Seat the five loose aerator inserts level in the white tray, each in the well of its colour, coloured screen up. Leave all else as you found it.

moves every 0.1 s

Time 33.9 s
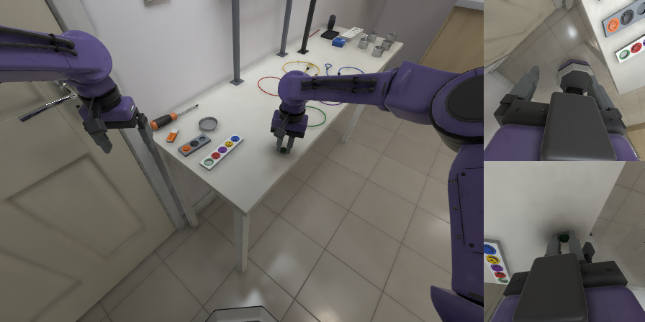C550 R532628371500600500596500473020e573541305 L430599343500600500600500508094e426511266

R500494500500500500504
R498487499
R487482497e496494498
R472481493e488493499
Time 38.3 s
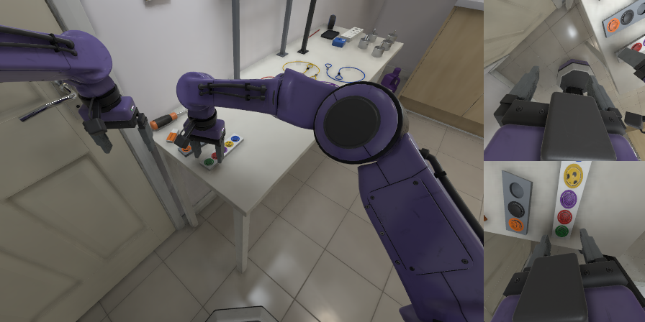C550 R476620356500600500596500474060e536544302 L430599343500600500600500508094e426511266

R539455486e542458490
R550456481e552455486
R557458478e556457481
R560463476e558461477
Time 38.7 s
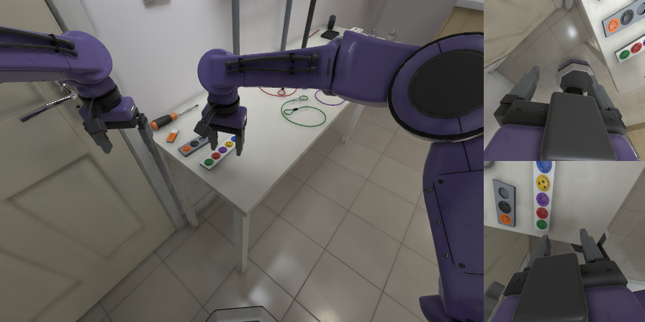C550 R491606351499600501596501473060e551531299 L430599343500600500600500508094e426511266

R561467475e557467474
R558472477e553474474
R552478479e546481476
R541484484e536488481
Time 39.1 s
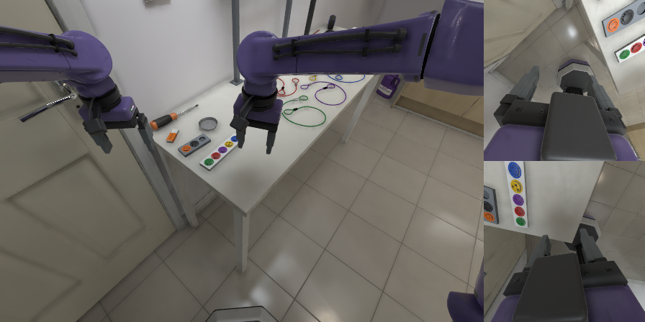C550 R509597344499600501596501474060e568521291 L430599344500600500600500508094e425511266

R530489488
R518494493
hold
hold
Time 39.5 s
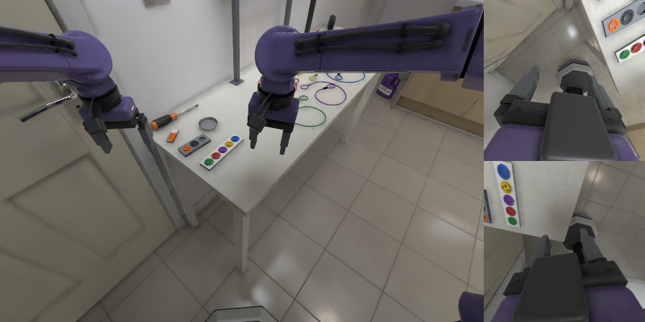C550 R515595342499600500596501474060e575519287 L430599343500600500600500508094e426511266

hold
hold
hold
hold
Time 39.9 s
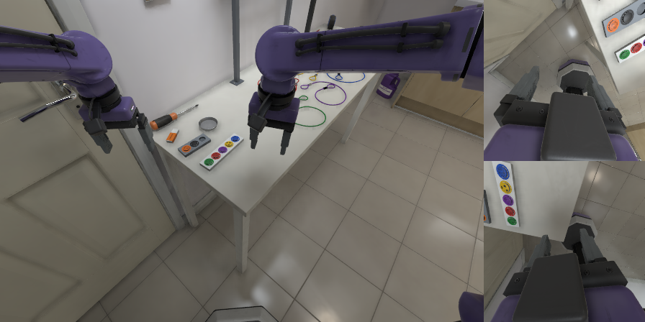C550 R515595342500600500596500474060e575519287 L430599343500600500600500508094e426511266

hold
hold
hold
hold
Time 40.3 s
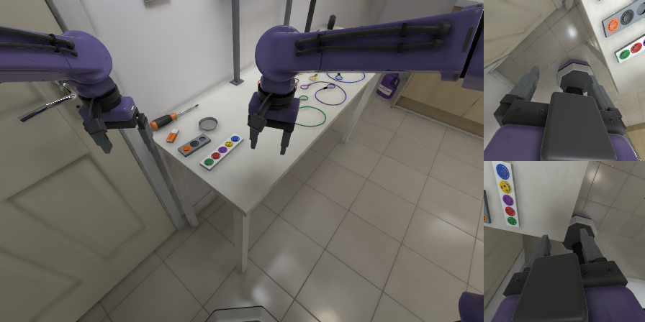C550 R515595342500600500596500474060e575519287 L430599343500600500600500508094e426511266

done
